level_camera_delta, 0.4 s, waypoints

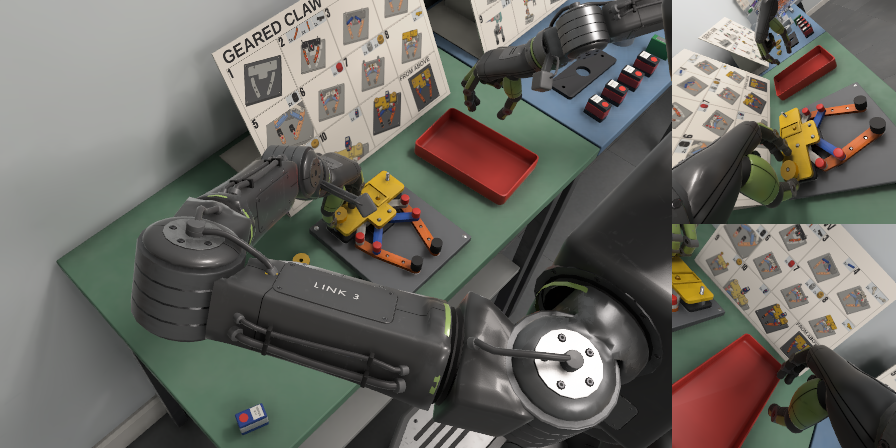R 271 839 832, 0 100 0, -86 0 50, 36, tips 15 21 124, 23 72 126, 7 72 125, -10 40 66, -21 39 60. L 9 848 614, 0 100 -1, -50 -1 -87, 32, tips 15 -23 124, 24 -70 126, 6 -71 125, -10 -40 66, -22 -39 60. Base. Camera 915, 0 82 57, 100 0 0

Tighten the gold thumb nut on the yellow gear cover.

R500500500500500500501t500500500i500500500m500500500r500500500l500500500 L501500499499470500499t500500500i500499500m500500500r500500500l500500500 B500500500
